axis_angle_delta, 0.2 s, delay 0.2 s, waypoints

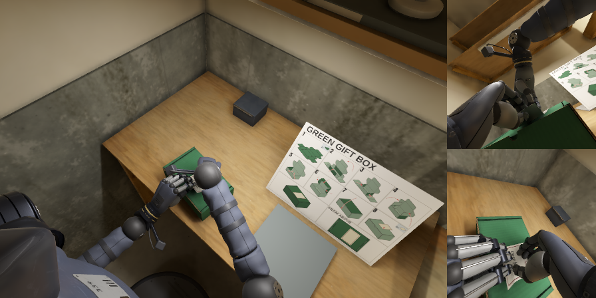R 482 146 944, -12 4 -99, 81 58 -7, 19, tips 15 29 125, 21 62 124, 4 62 124, -12 64 121, -28 67 109. L 438 152 958, 93 -15 -34, -34 0 -94, 1, tips 14 -37 125, 20 -52 124, 4 -54 125, -12 -56 121, -27 -52 109. Base. Camera 210 -143 1714, 45 34 -83, 64 -77 3

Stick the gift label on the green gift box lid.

right position: -0.2 -0.2 -1.4; rotation: -0.32 0.95 -0.06 1.7; gripper: 2.8; index: 0.0 1.0 0.3; middle: 0.0 0.9 0.5; ring: 0.0 0.4 0.2; little: 0.0 0.0 0.0
left position: 0.2 0.1 0.8; rotation: -0.98 -0.06 -0.17 0.1; gripper: 1.0; thumb: 0.0 0.4 -0.1; index: 0.0 -0.8 0.1; middle: 0.0 -0.7 0.0; ring: 0.0 -0.6 0.1; little: 0.0 -0.8 0.0
base: 0.0 0.0 0.0
